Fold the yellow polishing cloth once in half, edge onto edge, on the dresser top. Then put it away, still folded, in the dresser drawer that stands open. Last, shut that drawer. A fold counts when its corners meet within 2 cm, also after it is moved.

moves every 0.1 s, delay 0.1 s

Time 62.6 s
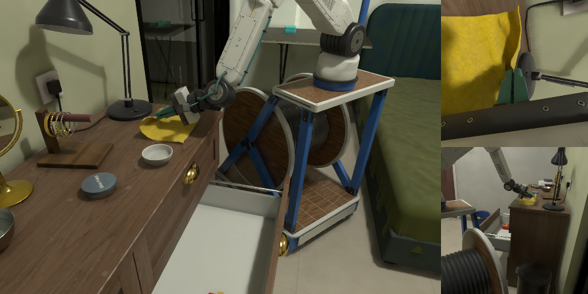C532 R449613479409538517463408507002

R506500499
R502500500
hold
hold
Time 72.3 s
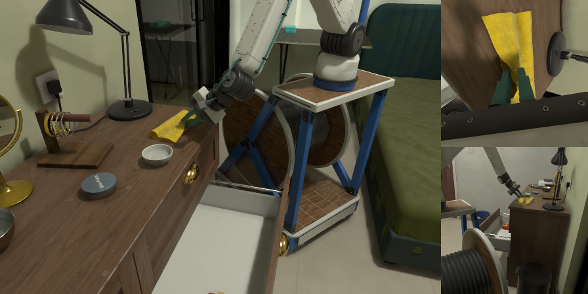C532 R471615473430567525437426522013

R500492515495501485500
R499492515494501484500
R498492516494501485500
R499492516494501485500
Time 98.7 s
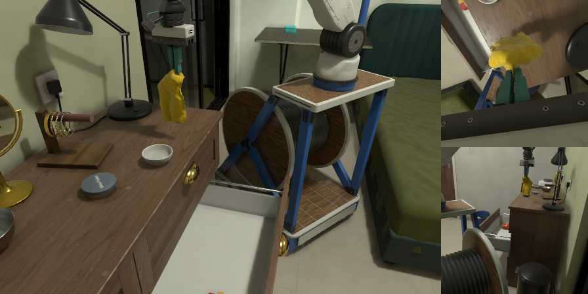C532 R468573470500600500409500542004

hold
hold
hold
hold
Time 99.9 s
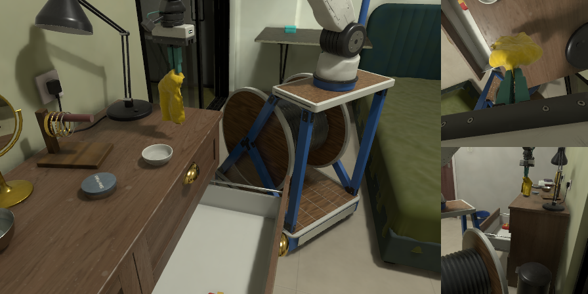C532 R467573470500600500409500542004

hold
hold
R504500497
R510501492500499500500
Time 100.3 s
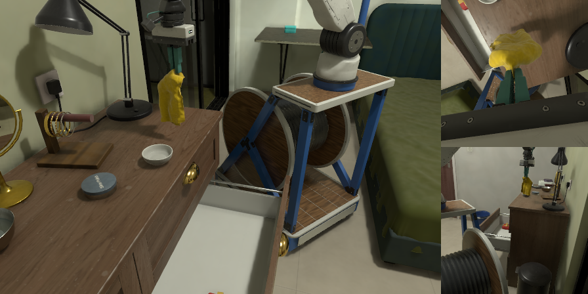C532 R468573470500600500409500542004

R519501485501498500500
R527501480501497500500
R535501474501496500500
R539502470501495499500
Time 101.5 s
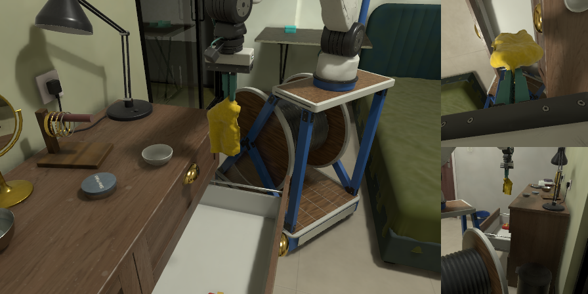C532 R509585433502600508404500527004

R504541471504500499500
R501543473504500499500
R499545475503500499500
R499546479503500499500
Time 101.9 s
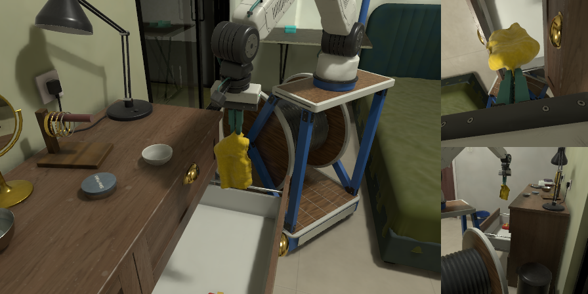C532 R511603420504599514404500527004

R499547482503499499500
R499548485502500499500
R498550490502500499500
R498551492502500499500
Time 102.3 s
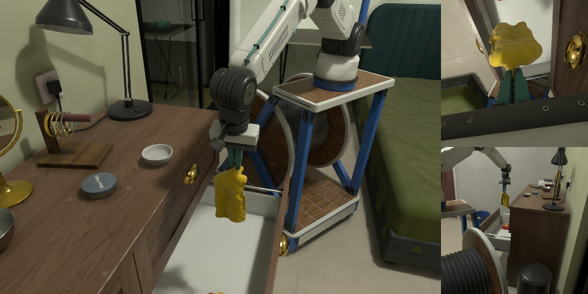C532 R510625412505598519404500527004

R498551493503500499500
R499550494503500500500
R499550495502500500500
R498551495502500499500
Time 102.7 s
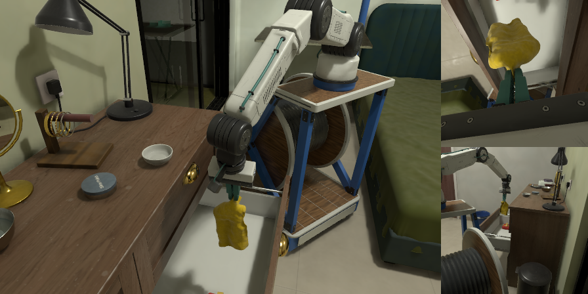C532 R510648409506597523404500527004

R498551494502500499500
R499551495502500500500
R499550498503500500500
R501549503503500499500
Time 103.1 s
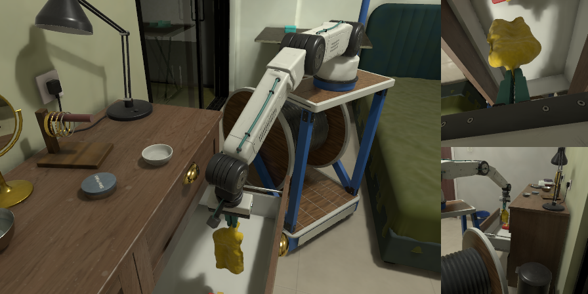C532 R509671407508596527404500527004

R505541515503500499500
R507531526503500499500
R509523533504500499500
R511520537505500499500
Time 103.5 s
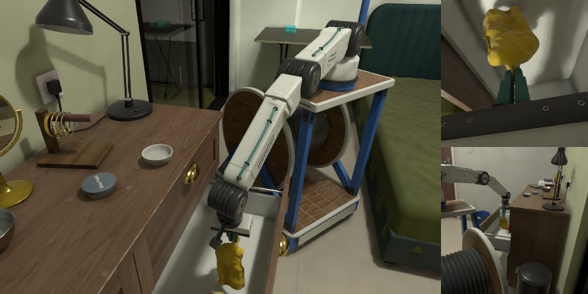C532 R511687414509594532404500527004

R511518538505500499500
R510518538506500498500
R510520536506500498500
R510523534505500498500
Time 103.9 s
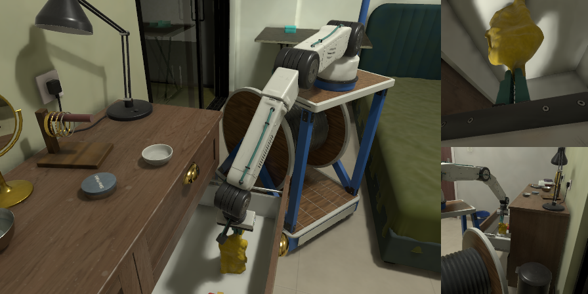C532 R516697432511591540404500527004

R510525532505500499500
R509526530505500499500
R508527526504499499500
R506528524503499499500
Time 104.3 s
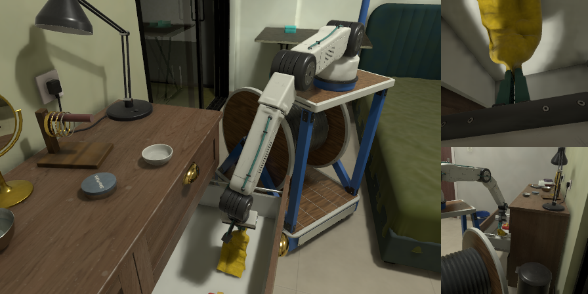C532 R520708447513587547404500527004

R505527520503500499500
R505528517
R505527515501500500500
R504526514501500500500
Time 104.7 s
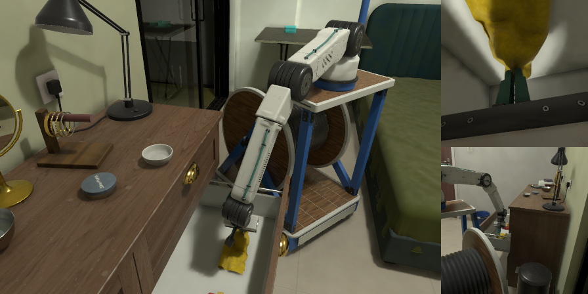C532 R522721455514585550404500526004

R503520510
R502513507
R501506503500500500500
hold
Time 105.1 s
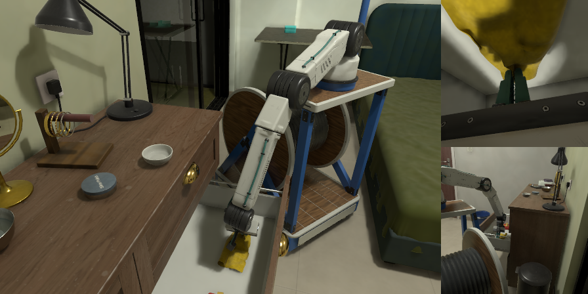C532 R523729459514585551404500526004

hold
R500499500500500500526
hold
hold
hold
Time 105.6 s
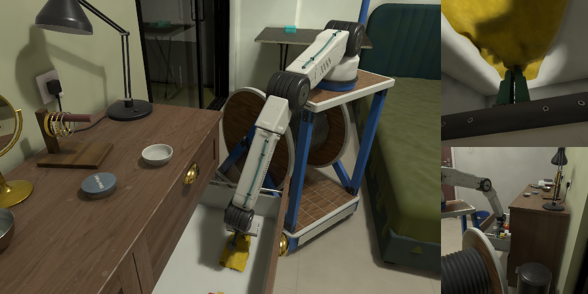C532 R523729459514585551404500526005

hold
hold
R500499500
R500495500499500500500
R500489500497500501500
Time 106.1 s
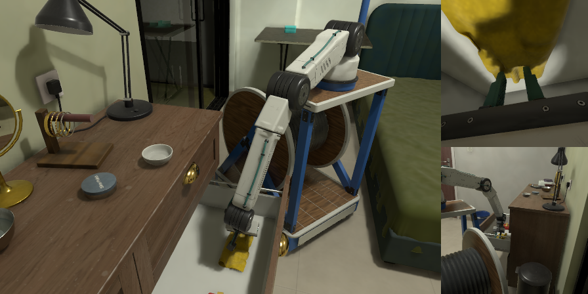C532 R523728459514585551404500526030

R500479499494500502500
R500469498491500503500
R501460496489500503500
R502454493487500503500
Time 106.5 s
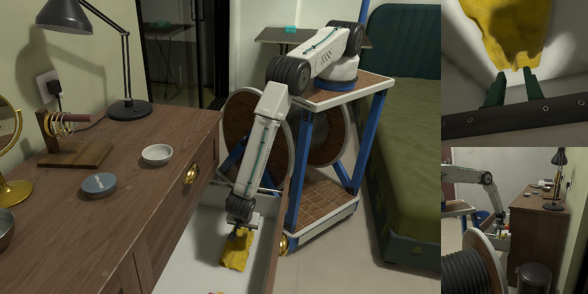C532 R523718459511591541404500526030

R503451490486500504500
R504451489486500504500
R504452489486500504500
R503453489486500504500
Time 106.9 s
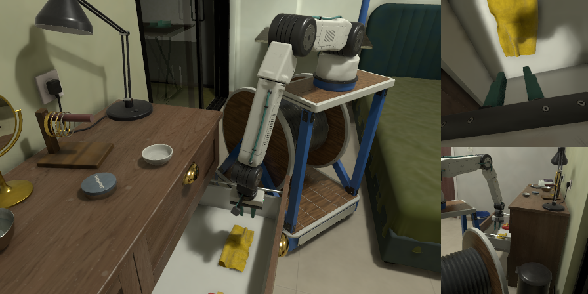C532 R525696454505598520404500526030

R502458490488500503500
R502465492490500502500
R502476494493500501500
R501485496496500501500
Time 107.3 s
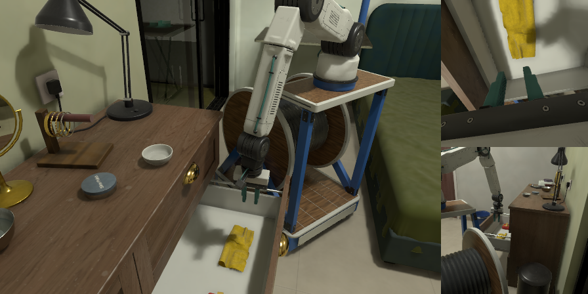C532 R526678450501600503403500526030

R501493498
hold
hold
hold
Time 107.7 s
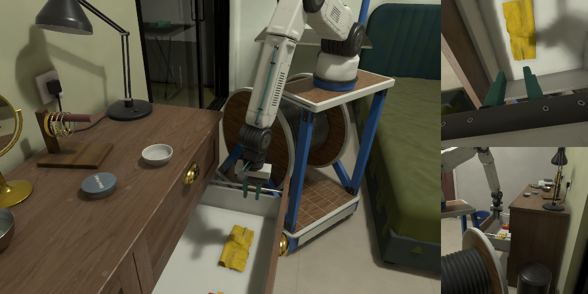C532 R526676449500600500403500526030

R504500498500500501470
R510499494500500502500
R519497489501500503500
R527496484501500505500
R535495479502500506500
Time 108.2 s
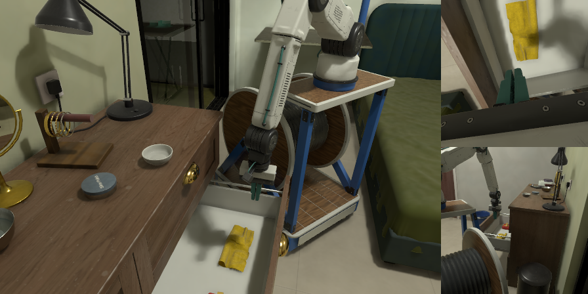C532 R533675446496600501404496526000

R541495477502500507500
R544498478502500508500
R543504480502500508500
R541513484503500508500
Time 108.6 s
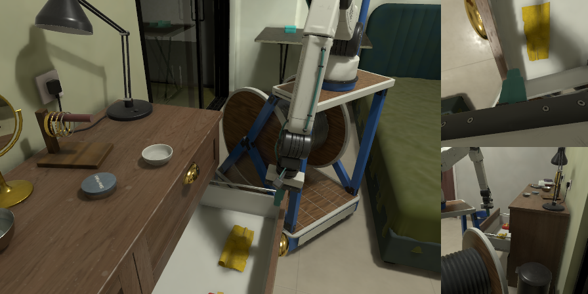C532 R551674436484599504405484526000

R536521488503501508500
R518527494501501505500
R499529500
R489520504
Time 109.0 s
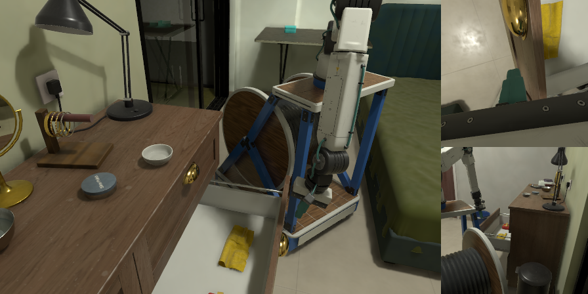C532 R562684432475597507407474526000

R486509505
R484503505500500501500
R481502505501500503500
R474501507502500508500
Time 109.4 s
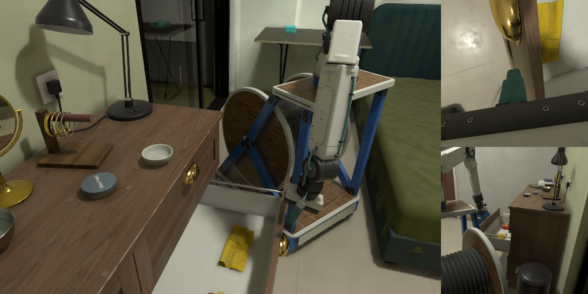C532 R556688434474596507407473526000

R467500510504500514500
R462500511504500516500
R463500510504500516500
R463500510505500517500
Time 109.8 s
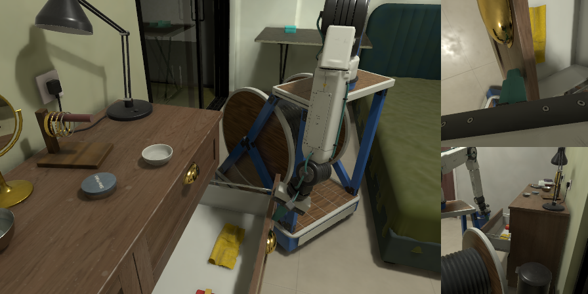C532 R541689438455589512415454524000

R465500510505500517500
R465499510505500517500
R465499510505500517500
R465499510505500517500
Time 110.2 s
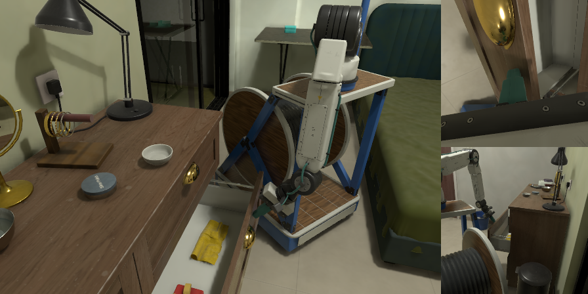C532 R525689443434573518430432519000

R465499510505500517500
R465499510505500517500
R464499511505500516500
R464499511503500512500
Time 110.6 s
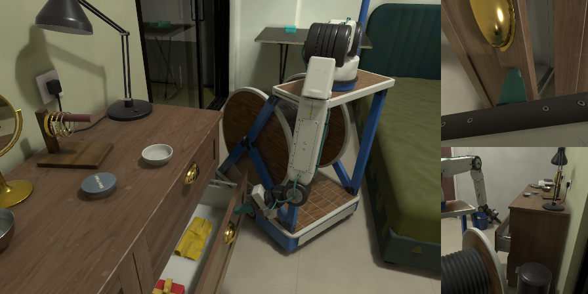C532 R511688446419554523448416514000

R465499511502500508500
R467499510
R470500509
R478500507
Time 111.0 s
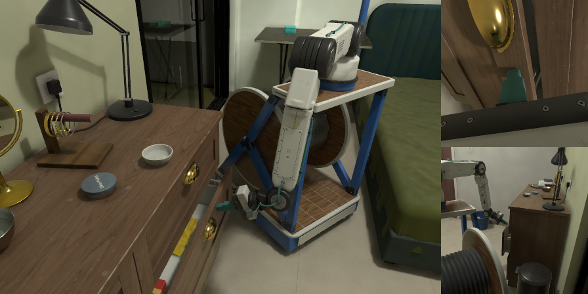C532 R493688451413542524459409511000

R486500504
R490500503
R490500503
R490500503
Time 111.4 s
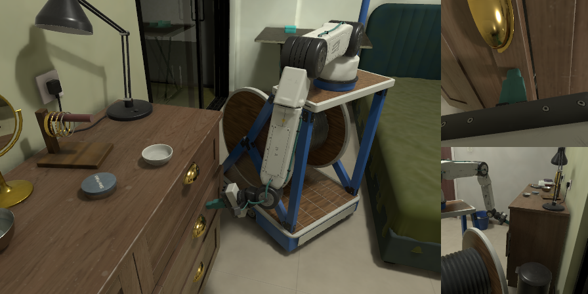C532 R487688453413543524459410511000

R492500502
R496500501
hold
hold
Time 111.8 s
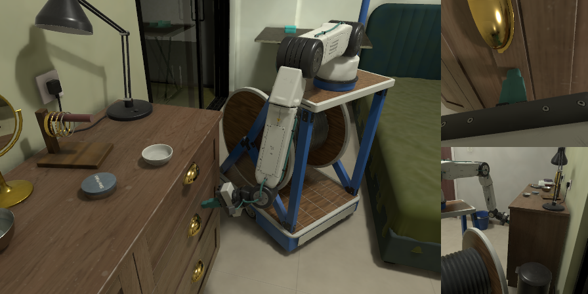C532 R484688454413543524459410511000

R504498499500500500540
R508496498
R514492496
R520488494
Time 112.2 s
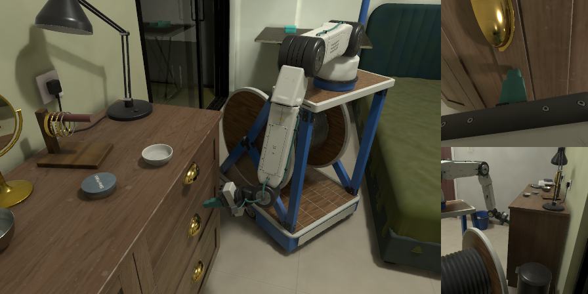C532 R487686453413543524459410511028

R526485493
R530484492
R527484492
R522487493
